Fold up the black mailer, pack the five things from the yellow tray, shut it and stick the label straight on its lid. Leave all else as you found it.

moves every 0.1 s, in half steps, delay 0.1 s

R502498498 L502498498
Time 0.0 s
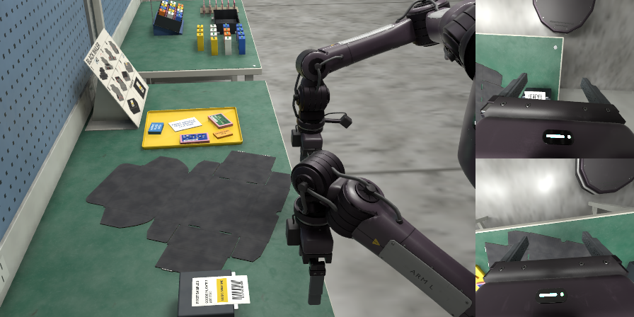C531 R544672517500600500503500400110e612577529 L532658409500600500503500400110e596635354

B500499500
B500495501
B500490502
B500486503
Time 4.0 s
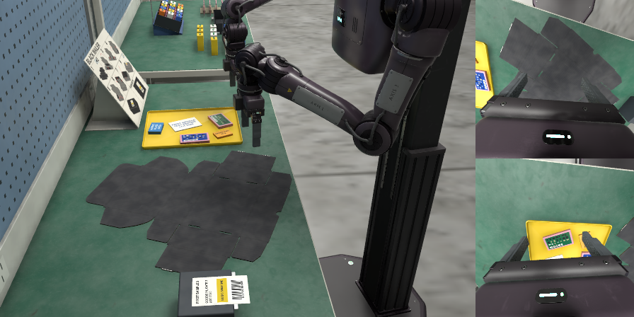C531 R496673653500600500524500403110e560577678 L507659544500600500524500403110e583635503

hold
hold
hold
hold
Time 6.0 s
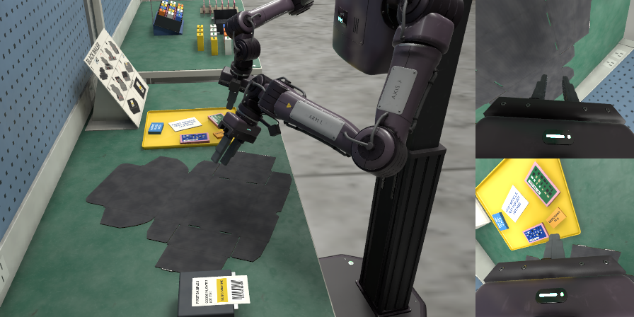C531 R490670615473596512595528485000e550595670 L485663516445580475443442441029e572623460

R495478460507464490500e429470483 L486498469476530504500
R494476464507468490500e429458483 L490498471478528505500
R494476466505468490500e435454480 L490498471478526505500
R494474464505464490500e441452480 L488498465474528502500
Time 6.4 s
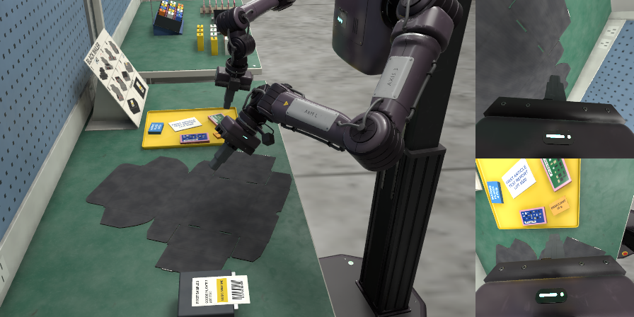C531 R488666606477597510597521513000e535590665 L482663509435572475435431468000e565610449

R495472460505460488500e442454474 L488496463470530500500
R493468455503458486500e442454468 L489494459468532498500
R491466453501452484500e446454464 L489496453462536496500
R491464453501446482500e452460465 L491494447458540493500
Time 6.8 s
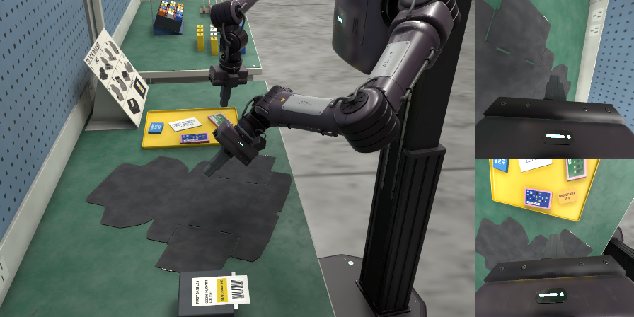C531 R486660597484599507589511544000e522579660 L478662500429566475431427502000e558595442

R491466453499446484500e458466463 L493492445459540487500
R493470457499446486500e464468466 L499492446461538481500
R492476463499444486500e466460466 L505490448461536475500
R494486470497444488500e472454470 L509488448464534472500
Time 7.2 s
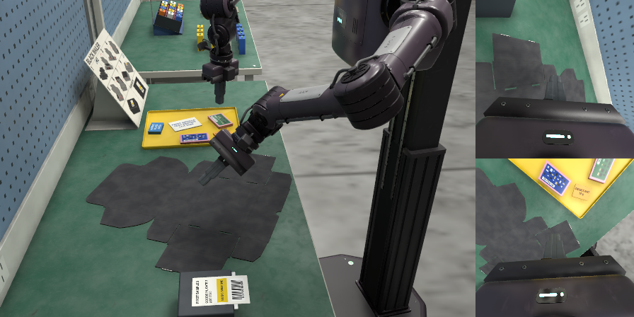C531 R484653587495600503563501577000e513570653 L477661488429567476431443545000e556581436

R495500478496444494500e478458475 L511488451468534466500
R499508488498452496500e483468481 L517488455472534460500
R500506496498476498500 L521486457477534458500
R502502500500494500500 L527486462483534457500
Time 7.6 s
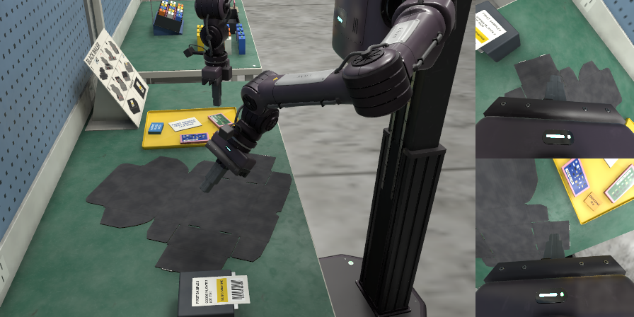C531 R483653583500600500530500595000e509561648 L480658478443579477436476573000e558574433

R504500500 L530486466489536455500
L532486468493536453500
L532486472499538456500
L533484478503542458500
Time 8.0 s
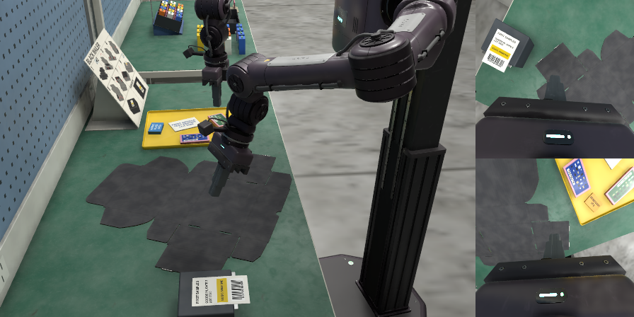C531 R483653583500600501530499596000e508561648 L486655470467593483456501590000e559567432

L535486482505544460500
L533488486508546464500
L531492490510550471500
L527496492507554478500
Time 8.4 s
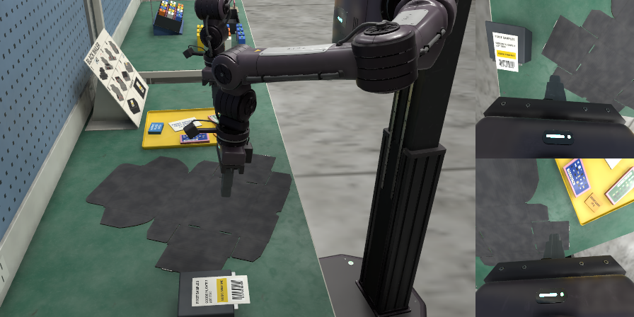C531 R483653583500600501530500596000e508561648 L493653466491599495491504600000e559563431

Re496500498 L520502495505556486500e485462509
L512506499505548492500e485460509
L504502498502526496500
L504500500
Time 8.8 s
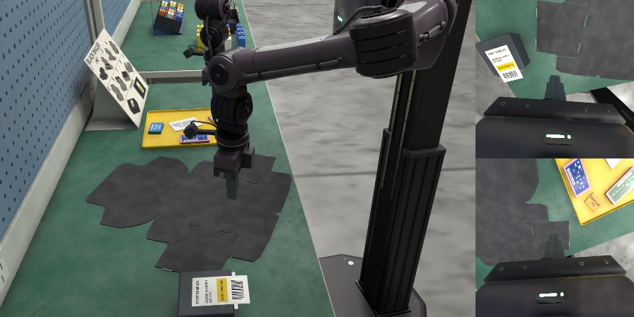C531 R483653583500600501530499595000e508561648 L497654465500600500529500596000e558557432

hold
hold
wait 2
R504498502 L504498500
L506498500
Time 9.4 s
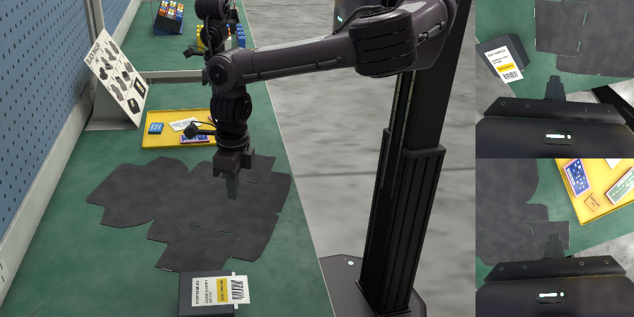C531 R483653583500600500530500596000e508561648 L497654465500600501530499595000e557557432

R504498500
hold
hold
hold
R502506502e498504498 L502506502e494508504
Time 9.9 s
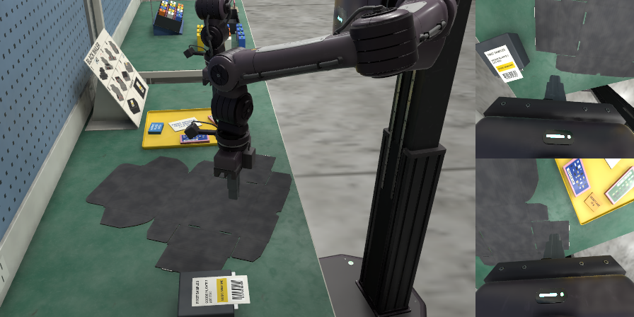C531 R483653583500600500530500596000e508561648 L497654465500600500530499595000e558557432

R502522502e498518498 L502522502e494522504
R502536500e498534496 L502536500e494536504
R502546500e498544496 L502546500e494546504
R502548500e498548498 L502548500e494548504
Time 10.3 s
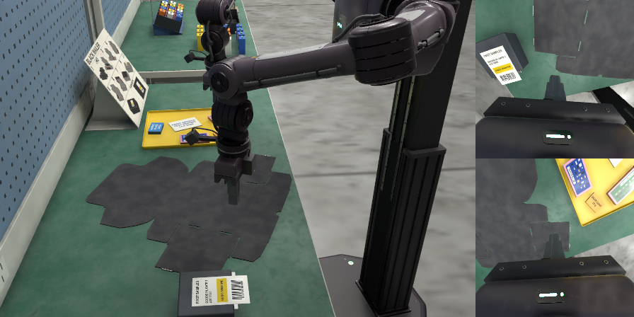C531 R483658583500600500530500596000e508565648 L497659465500600500530499595000e558562432

R502544500e498546498 L502544500e496546504
R502532500e500540498 L502532500e498540502
R504516500e500524500 L502516500e498526500
Le496508502
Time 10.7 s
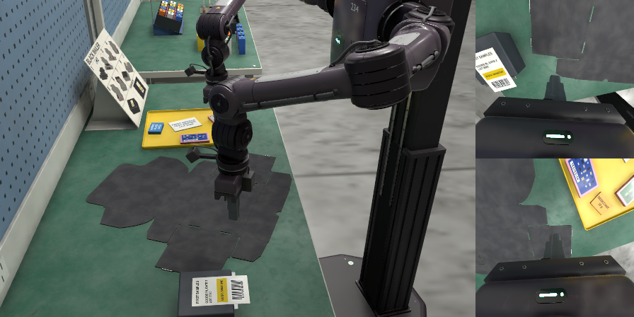C531 R483668583500600500530500596000e508575648 L497669465500600501530499595000e558571432

R502498500
L504500502
hold
L502500500
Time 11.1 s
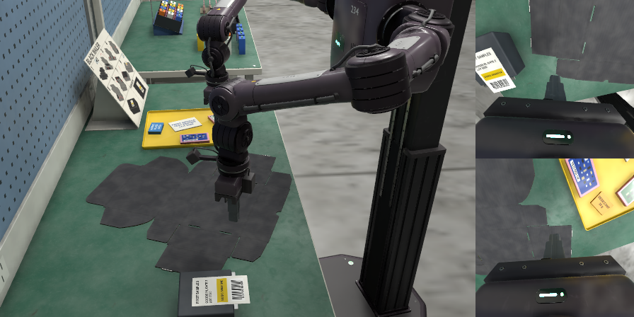C531 R483668583500600501530500595000e508576648 L497669465500600501530499595000e558572432

R500520500 L500518498
R500546498 L498544494
R498560498498500500500 L499560492
R496562496 L498562494
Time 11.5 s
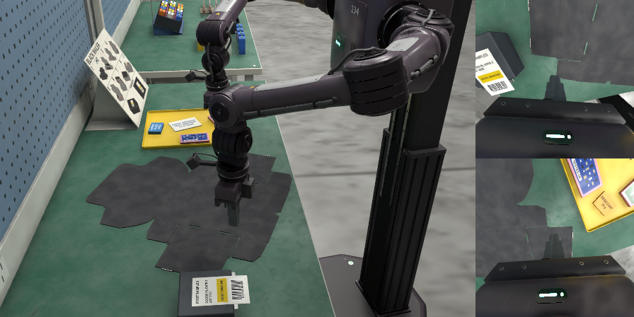C531 R483674583500600501530499596000e508578646 L497674464500600500530500595000e557574433

R498562498 L498560494498502502500
R498560498500502502500 L499558492
R500542498 L500540496
hold
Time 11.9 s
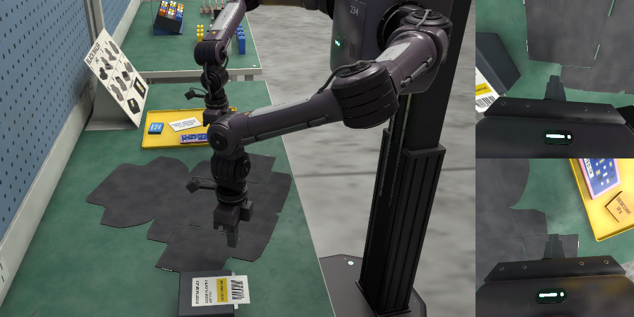C531 R482688582500600500530500595000e506585643 L496688463500600500531500595000e554581435

R502500500
hold
L502500500
R502522498 L502524502
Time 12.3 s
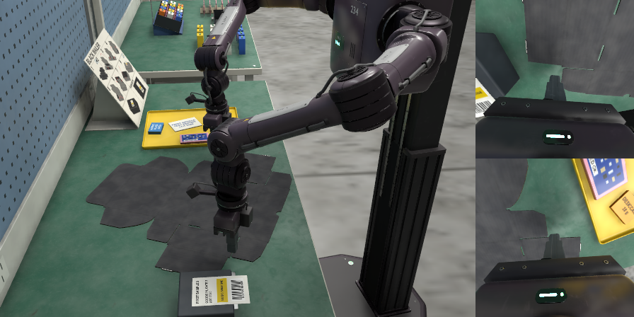C531 R482690582500600500530500595000e506586643 L496690462500600500531500595000e554582435

R504554496 L502556504
R504554496e491520479 L500554504
R502530498 L500528502
R502514500 L504514500
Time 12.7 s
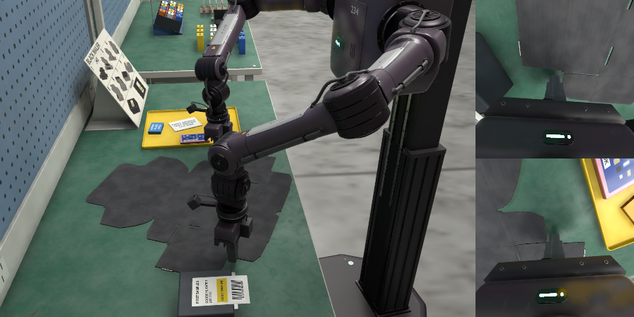C531 R482699581500600500530500595000e505589640 L495699463500600500530500595000e551587437

R504512502 L504510500
L504506500
R502506500
hold
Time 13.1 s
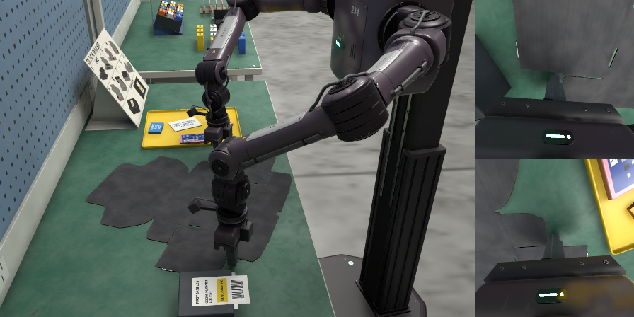C531 R482701581499600500530501595000e505590639 L495701463499600500530501595000e551588438

hold
R504502500 L502502502
R504498496 L502498504
R509498491 L497496510
R509498487498498500500 L497496516500498500500e483496513
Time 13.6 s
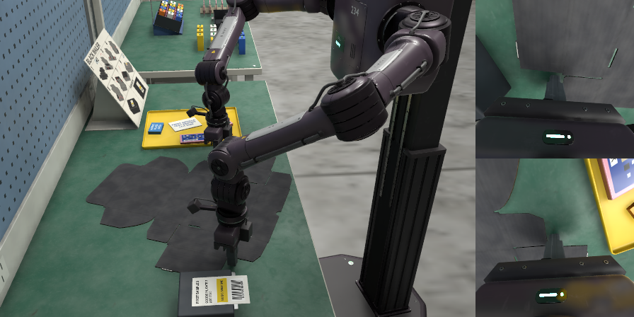C531 R482701581500600500530500595000e504590639 L495701463500600499530501595000e551588438

R499498490498494500500 L511498515500494500500
R484498495500488500500 L527498512500488500500
R472498496500484502500 L537498512502484500500
R464498496500480502500 L541498515502482500500
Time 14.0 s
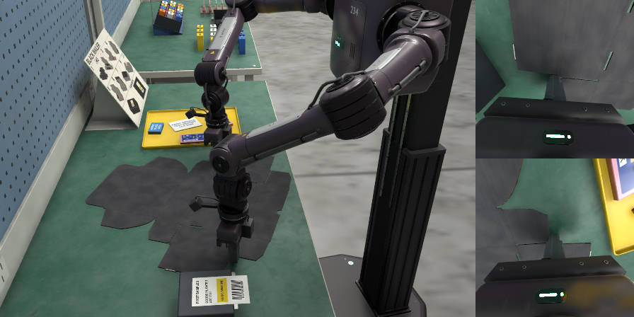C531 R481701579500600500526500597000e504590637 L498700465500600499525501597000e551587438

R462498494500478500500 L547498519500478500500
R460498491498476500500 L551498521500476500500
R459498489498476502500 L553500523502476500500
R457498485498476502500 L552500527502476500500
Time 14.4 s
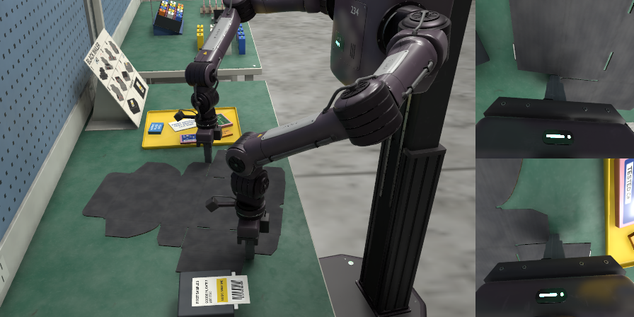C531 R473701578500600500510500600000e502589633 L507700469500600499509501600000e557588434

R459496483500474500500 L550498529500476500500
R463498484500476500500 L548498529500478500500
R469498482498478502500 L544498529500478500500
R473496482498478502500 L540498529502480500500
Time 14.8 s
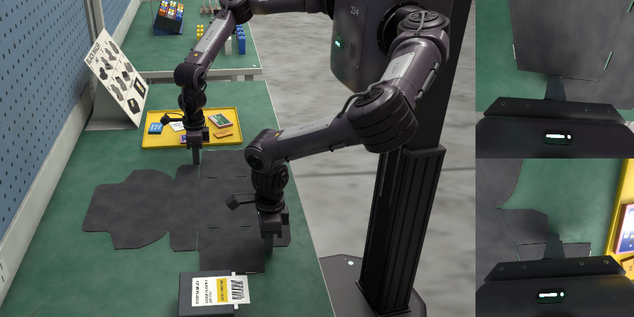C531 R464701575500600500491500600000e499589626 L518700474500600499491501600000e562589431

R477496484498482500500 L534500526502484500500
R481496487498486500500 L527500522500486502500
R484498495 L521498509500492500500
R488494503 L516494499
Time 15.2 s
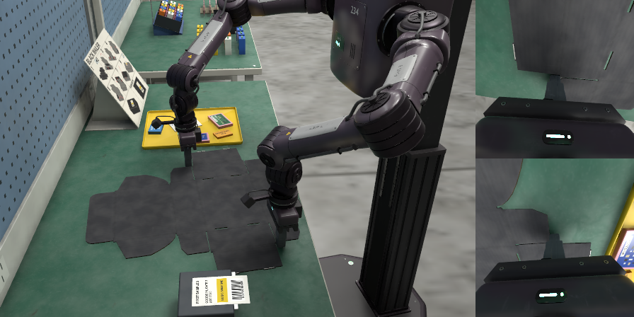C531 R458700572500600500478500598000e498589621 L526700479500600499478501597000e565591430

R492474505 L500472494
R492452505 L481450491e496472496
R482448503 L453458487e480476505
R470458498 L429480481500500500500e463490518
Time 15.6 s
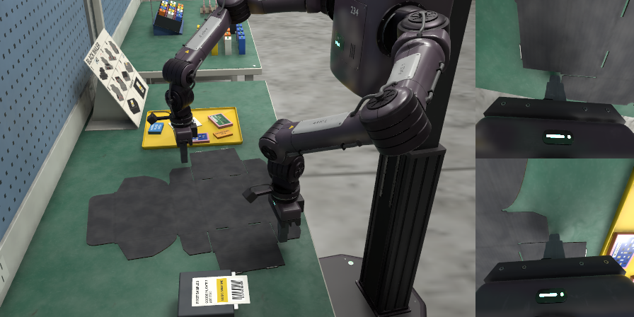C531 R456695573500600499477501597000e498586621 L525695478500600500477500597000e566588429

R478476499 L415492479
R494492500 L413494478
L417492479
L417490479
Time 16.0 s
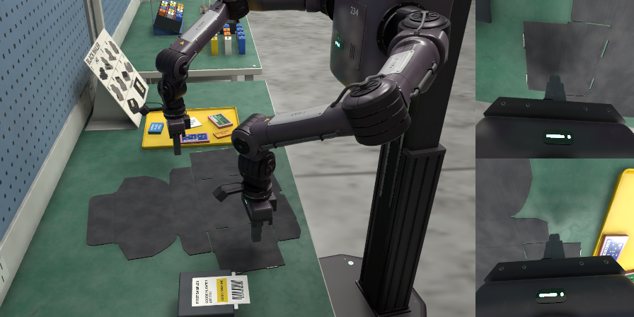C531 R451690572500600499477501597000e497583620 L507692474500600500477500597000e558586433

L417490481
L415492479
L415492479
L423492481
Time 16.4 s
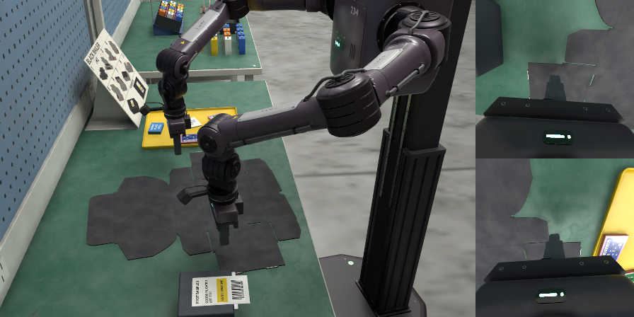C531 R451689572500600499477501597000e497583620 L488690469500600500477500597000e548586441

L455494489
L488496497
hold
hold
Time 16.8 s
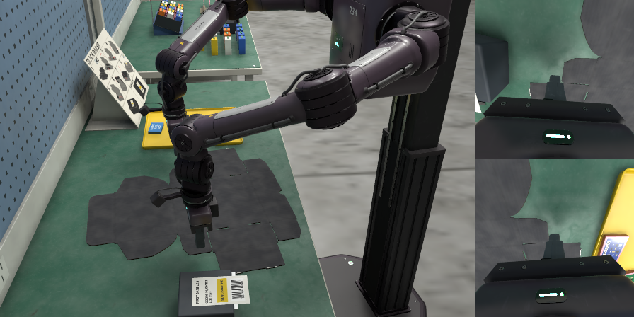C531 R451690572500600499477501597000e497583620 L477689466500600500477500597000e541587447

R502516500 L502518502
R502536500 L500536504
R504542500 L498542504
R502536500 L498538504
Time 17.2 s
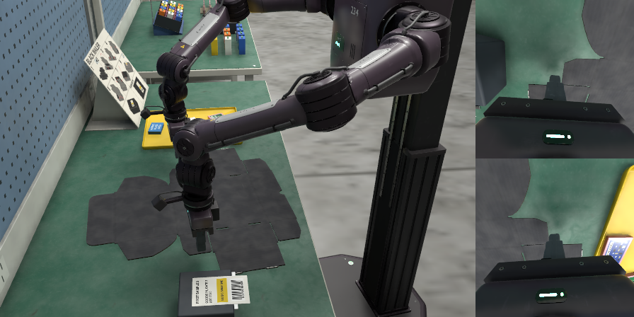C531 R452693572500600499477501597000e497586619 L477693466500600500477500597000e540589449

R504526500 L502526504
R504514500 L504514502
R502508502 L504508502
R504508500 L504508502
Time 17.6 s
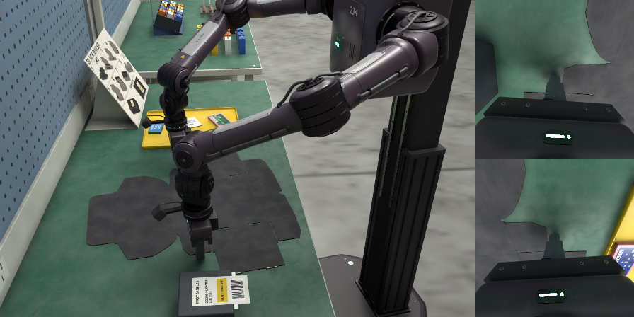C531 R452700572500600499477501597000e497589617 L476700467500600500477500597000e539593451

R504506500
L502504500500502500500
hold
hold
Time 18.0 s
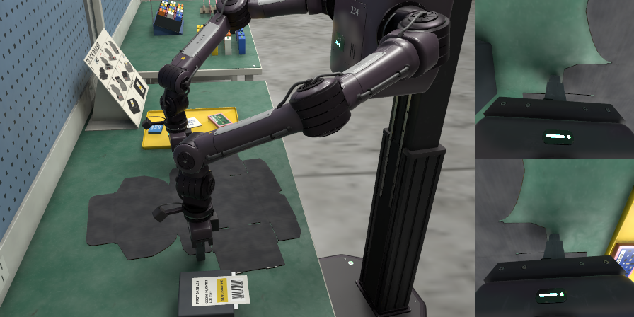C531 R452701572500600499477501597000e497590616 L476701467500600500477500597000e539593452

R504500494 L502502504
R505500490 L499500510
R505500486500500500500 L499500516
R507500486 L499500514
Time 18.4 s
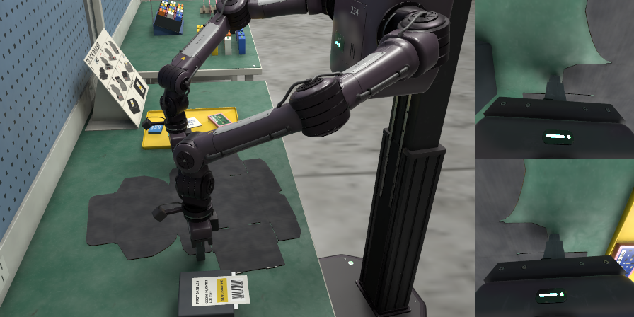C531 R452701572500600500477500597000e497590616 L476701468500600500478500597000e538593452

R505498490 L501498510
R504496494 L501496508
R504492494 L501492508
R504488494 L501488508
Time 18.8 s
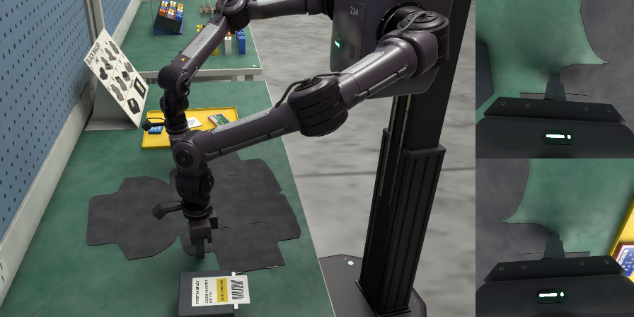C531 R452701570500600500477500597000e497590615 L476701469500600499478501597000e538593453

R504482494 L501484508e494488506
R505478492 L501480508
R505476490492500499500 L499474510508500503500
R505474488486500497500e499484512 L499472512514500503500
